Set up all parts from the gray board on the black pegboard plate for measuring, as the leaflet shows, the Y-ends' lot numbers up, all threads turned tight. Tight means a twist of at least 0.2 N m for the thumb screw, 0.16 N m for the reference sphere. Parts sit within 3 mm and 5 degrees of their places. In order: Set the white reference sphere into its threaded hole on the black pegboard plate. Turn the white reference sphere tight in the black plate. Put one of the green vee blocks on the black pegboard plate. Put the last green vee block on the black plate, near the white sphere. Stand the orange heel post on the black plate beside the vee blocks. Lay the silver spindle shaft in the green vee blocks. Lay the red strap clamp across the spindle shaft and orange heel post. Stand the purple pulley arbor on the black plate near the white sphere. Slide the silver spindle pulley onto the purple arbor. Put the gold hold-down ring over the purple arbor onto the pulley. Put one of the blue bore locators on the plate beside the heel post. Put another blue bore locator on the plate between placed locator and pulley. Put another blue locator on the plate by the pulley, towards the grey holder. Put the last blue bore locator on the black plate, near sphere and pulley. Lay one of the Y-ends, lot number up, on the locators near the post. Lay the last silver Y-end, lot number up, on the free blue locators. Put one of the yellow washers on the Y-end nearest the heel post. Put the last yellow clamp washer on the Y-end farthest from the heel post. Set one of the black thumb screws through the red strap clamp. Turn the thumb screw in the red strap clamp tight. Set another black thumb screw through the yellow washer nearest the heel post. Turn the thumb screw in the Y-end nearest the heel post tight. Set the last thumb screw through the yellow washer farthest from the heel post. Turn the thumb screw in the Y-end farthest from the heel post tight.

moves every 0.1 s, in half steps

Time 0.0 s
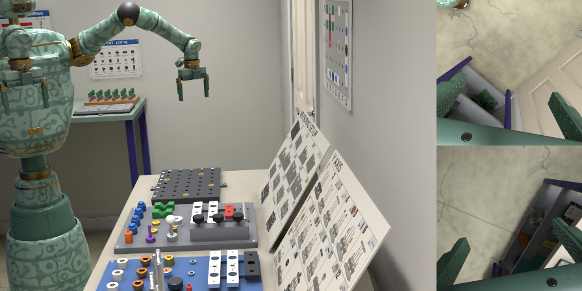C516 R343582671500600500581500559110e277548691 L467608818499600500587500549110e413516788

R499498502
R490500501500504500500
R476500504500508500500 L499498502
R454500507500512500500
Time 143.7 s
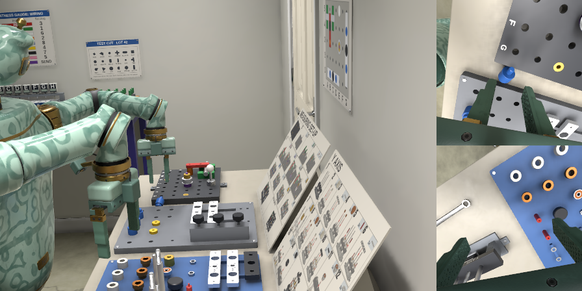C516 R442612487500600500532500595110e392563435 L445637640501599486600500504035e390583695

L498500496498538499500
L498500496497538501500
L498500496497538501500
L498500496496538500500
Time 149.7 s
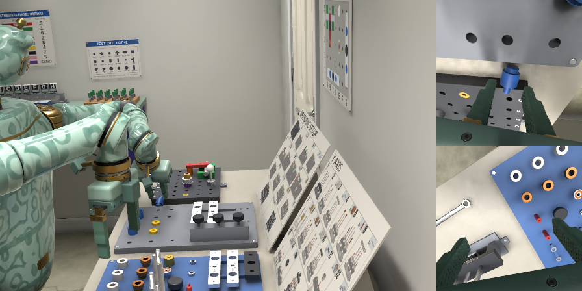C516 R442612487500600500532500595110e392563435 L444647637510591541402500522035e416590682

L500524500
L501524498
L499524497
L498520499499500497500
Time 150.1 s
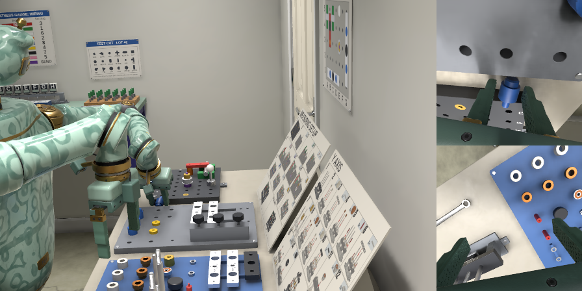C516 R442612487500600500532500595110e392563435 L444653636510591541402500522035e416593682

L500512500
hold
hold
L498498499500500500465
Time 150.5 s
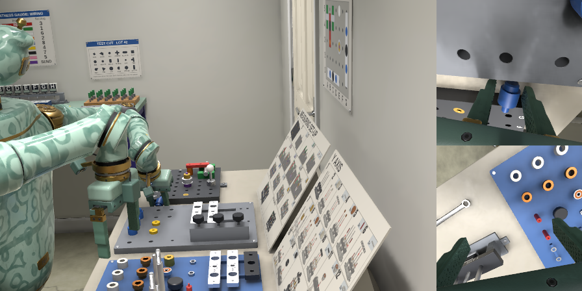C516 R442612487500600500532500595110e392563435 L444654636511591541402501522035e416594682

hold
hold
hold
L499498502
L499486502
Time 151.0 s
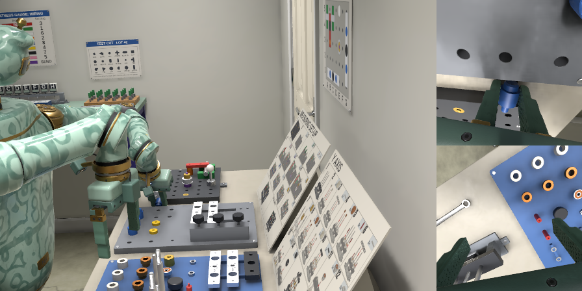C516 R442612487500600500532500595110e392563435 L444653636510591541402501522024e416594682

L500472500
L500458500
L499454502499498502500
L497466505496490502500
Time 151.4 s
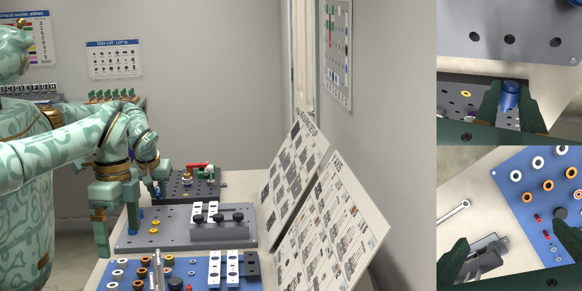C516 R442612487500600500532500595110e392563435 L444645636510591540402501521024e416590682

L497480510492480502500
L498490511488472500500
L497494510486468501500
L497498510486468501500
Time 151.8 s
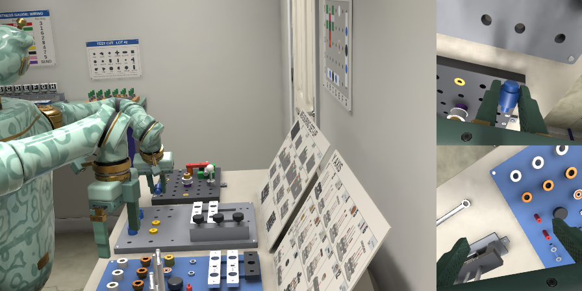C516 R442612487500600500532500595110e392563435 L444643639501594533400501500024e412588685

L497500510486468501500
L498500511485466498500
L498498511485468498500
L499498509486468496500
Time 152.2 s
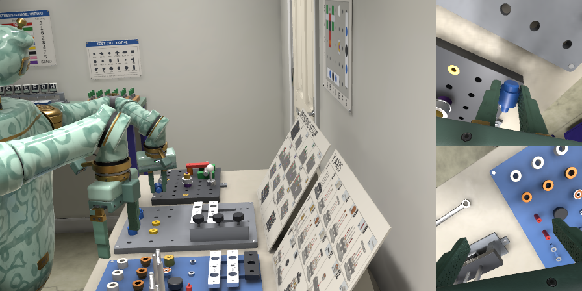C516 R442612487500600500532500595110e392563435 L444643641496597523402501479024e407587689

L499498509486468496500
L499498509487468494500
L501498510487466494500
L501498510488466493500
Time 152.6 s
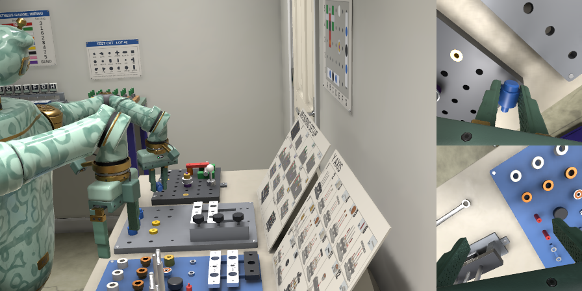C516 R442612487500600500532500595110e392563435 L444643643495599512410501456024e400586691

L501498510486468492500
L501500510486468492500
L501500510489468491500
L501502510489470491500
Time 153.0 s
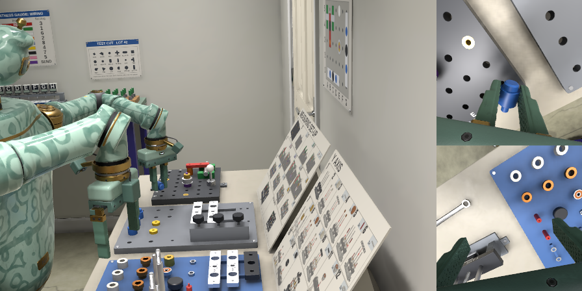C516 R442612487500600500532500595110e392563435 L444643645499600502424501435024e393584694

L501506510491472492500
L501516510494482494500
L499522509
L500516504
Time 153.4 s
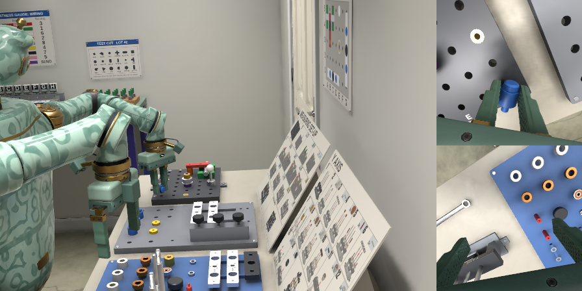C516 R442612487500600500532500595110e392563435 L445647647503600497433500426024e388584695

hold
L500500500
hold
L499500502502500501500
L499504502503500502500
L499508502505502503500
